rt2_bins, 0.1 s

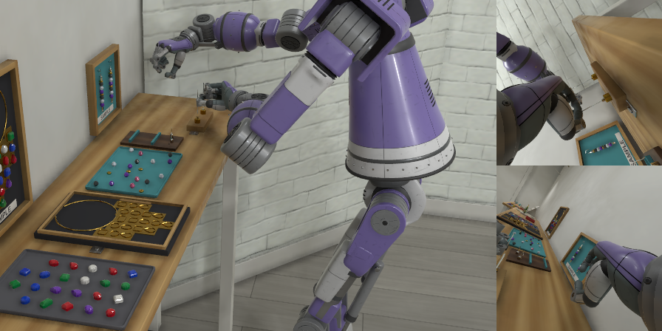R 619 -117 113, 17 53 -83, 26 78 56, 10, tips 17 29 106, 17 65 107, 6 43 75, -10 41 66. L 483 -59 89, 97 20 -10, -21 98 -6, 0, tips 18 -39 106, 20 -50 107, 7 -45 64, -11 -42 57. Base. Camera -265 1495 729, 32 -84 -44, -93 -37 4

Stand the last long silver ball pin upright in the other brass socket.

0 128 128 128 128 128 128 227 128 128 128 128 128 128 128 128 128 128 128 128 128 128 127 128 128 128 255 128 128 128 128 128 128 128 128 128 128 128 128 128 128 128
